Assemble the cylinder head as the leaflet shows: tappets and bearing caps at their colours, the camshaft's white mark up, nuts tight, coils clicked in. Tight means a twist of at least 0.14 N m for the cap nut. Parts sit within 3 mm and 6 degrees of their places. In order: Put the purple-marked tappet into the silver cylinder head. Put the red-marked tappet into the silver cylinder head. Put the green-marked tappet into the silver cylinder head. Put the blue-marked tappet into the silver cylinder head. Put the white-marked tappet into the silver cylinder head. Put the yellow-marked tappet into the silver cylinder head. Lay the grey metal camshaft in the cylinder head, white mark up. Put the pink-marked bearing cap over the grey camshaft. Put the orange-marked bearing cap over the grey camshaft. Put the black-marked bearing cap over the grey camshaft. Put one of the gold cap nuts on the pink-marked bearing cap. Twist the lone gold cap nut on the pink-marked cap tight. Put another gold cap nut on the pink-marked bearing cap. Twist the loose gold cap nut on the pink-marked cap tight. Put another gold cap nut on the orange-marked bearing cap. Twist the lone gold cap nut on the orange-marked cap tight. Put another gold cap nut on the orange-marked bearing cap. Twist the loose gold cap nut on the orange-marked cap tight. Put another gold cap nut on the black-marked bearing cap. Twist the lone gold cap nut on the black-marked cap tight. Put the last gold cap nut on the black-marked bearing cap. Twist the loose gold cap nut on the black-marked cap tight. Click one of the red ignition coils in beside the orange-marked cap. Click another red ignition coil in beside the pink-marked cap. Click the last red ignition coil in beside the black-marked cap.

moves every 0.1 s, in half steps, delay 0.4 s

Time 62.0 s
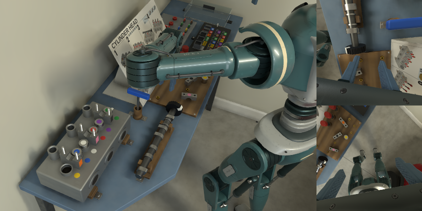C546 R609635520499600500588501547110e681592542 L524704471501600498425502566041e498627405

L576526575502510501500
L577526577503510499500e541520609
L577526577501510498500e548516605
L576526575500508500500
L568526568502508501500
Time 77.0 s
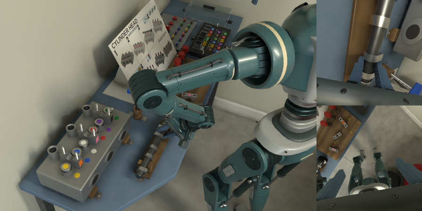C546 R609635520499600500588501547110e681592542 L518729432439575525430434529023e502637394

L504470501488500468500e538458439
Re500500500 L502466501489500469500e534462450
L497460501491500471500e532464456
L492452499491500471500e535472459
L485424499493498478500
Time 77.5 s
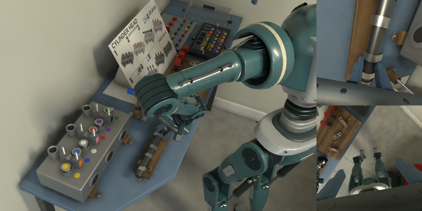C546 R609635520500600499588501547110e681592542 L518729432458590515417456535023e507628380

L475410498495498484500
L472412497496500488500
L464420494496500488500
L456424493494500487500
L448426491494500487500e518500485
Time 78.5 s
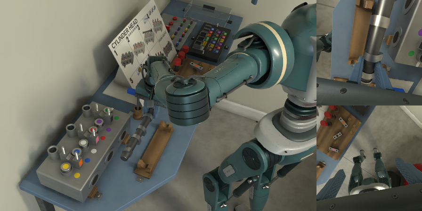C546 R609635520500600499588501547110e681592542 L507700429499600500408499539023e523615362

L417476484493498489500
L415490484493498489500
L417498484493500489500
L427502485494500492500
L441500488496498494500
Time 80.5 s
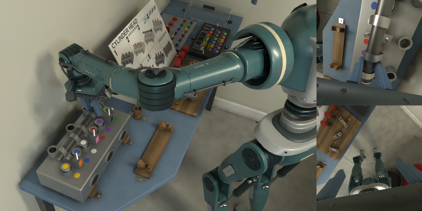C546 R609635520500600500588501547110e681592542 L462694421524597490411526537023e507624381

L502510501
L502506501
L502504501
L502500501
L500496500
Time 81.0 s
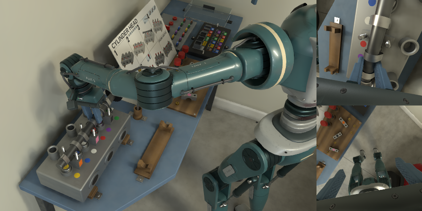C546 R609635520500600500588501547110e681592542 L462702421524596490411526537023e506625383

hold
hold
L500500500500500500514
hold
hold
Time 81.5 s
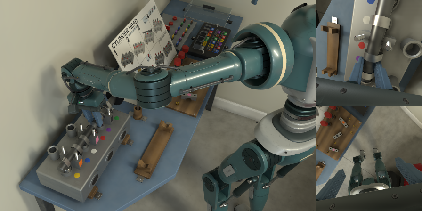C546 R609635520500600500588501547110e681592542 L462706421525596490411527537023e505626384

hold
hold
hold
hold
hold
L500486500
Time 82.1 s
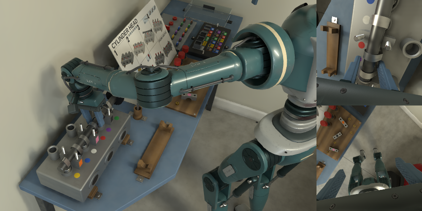C546 R609635520499600500588501547110e681592542 L462706421525596490411526537037e505626384

L499466502
L501446504
L507434511501498503539
L525434526501496503500
L548444540501494504500
L569466551501494504500e512494477
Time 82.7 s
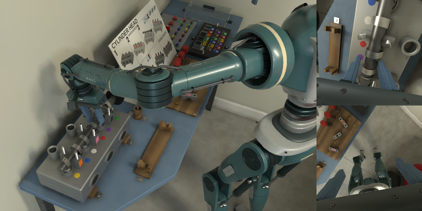C546 R609635520499600499588501547110e681592542 L462701421524596490411526537037e506625383

L580486557502492505500e510500482
L582500562502492505500
L584506563502492505500
L584512563502494505500
L582518562502492505500
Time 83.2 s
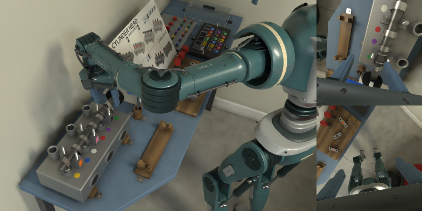C546 R609635520499600500588501547110e681592542 L474688430521597491409522534069e509622378

L580526561501492504500
L579532559501492504500
L577538558502492505500
L575542558502492505500
L575542559502494505500
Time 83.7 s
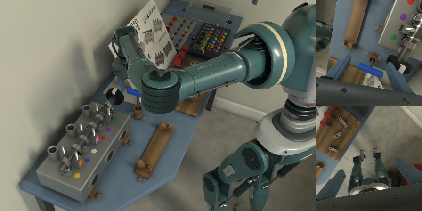C546 R609635520500600500588501547110e681592542 L496691447515599494405516527076e509623378

L575544559502494505500
L574544557502492505500
L575544558501492504500e480538582
L575544558501492504500
L573544559502492507500
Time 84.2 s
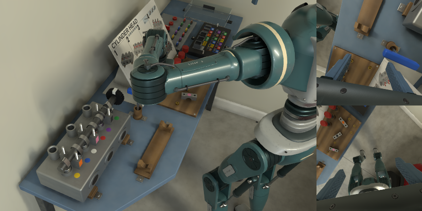C546 R609635520499600500588501547110e681592542 L516701462510599496403510521076e503628390

L574544557502492507500
L572542556502494505500
L565542550501494504500
L553540542501494504500
L534534524501496503500e514524545
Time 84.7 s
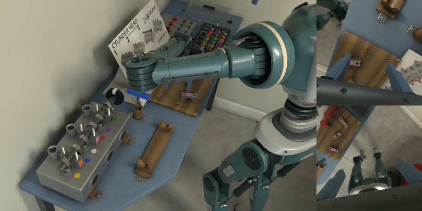C546 R609635520499600500588501547110e681592543 L536713477504600498401504515076e498640412

L514528509
L503516503
hold
hold
hold
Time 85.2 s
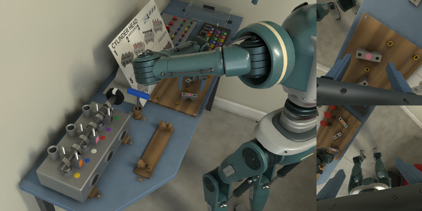C546 R609635520499600500588501547110e681592543 L549723487500600498401501510076e502651432

L498512499
L498526499
L500532500
L499530502
L500528500
L500524500
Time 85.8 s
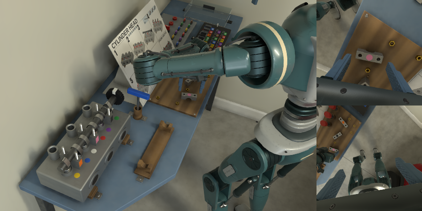C546 R609635520499600500588501547110e681592543 L550726488501600499401501510076e502652432

L500516500
hold
hold
L500498500499500502460
L500498500499500502460
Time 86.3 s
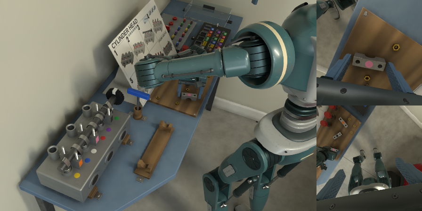C546 R609635520499600500588501547110e681592543 L550733488501600499401501510076e504656433

L500500500500500500460
L500500500500500500460
L500500500500500500490
L500500500500500500490
L500500500500500500490
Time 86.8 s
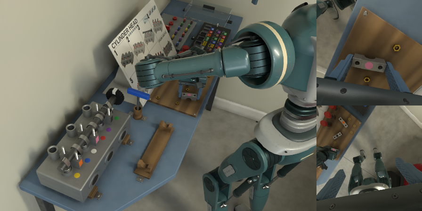C546 R609635520499600500588501547110e681592543 L550734488500600498401500510066e504656433

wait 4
L500484500
L499464497
L494442494
L485426488500502500500
L469420474500504500500
L452422460500506500500
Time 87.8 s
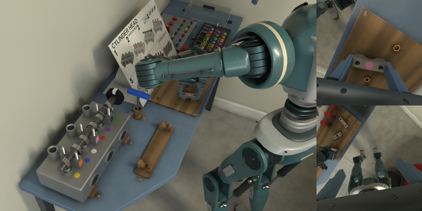C546 R609635520499600499588501547110e681592543 L550733488500600498401500510065e504656433

L440434448500506500500
L432444441500506500500
L427448437498506499500
L426450439498506499500
L426452439500508500500
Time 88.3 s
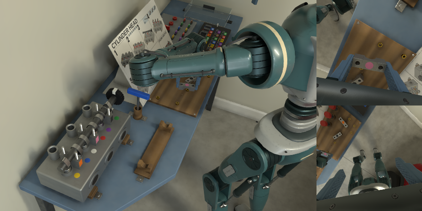C546 R609635520499600499588501547110e681592543 L543714482500600499401500513065e499645423

L427454437500508500500
L425456436499506502500
L423462434499506502500
L421468433498508499500e537472428
L421472433498508499500e538482437
